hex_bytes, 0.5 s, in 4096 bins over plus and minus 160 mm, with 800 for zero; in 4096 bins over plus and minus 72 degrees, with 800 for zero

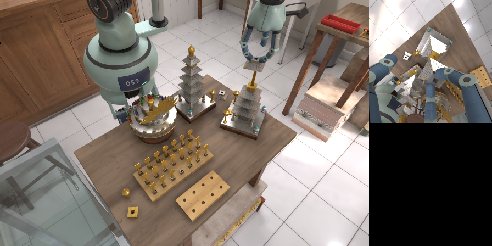R 199 371 573, 0 100 3, -45 3 -89, 56, tips 0 -70 146, 16 9 147, -17 10 148. Base. Camera 655, -2 76 65, 100 3 0

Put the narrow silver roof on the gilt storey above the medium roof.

8477C182B800800800B6C800800800800800800800800800800800800
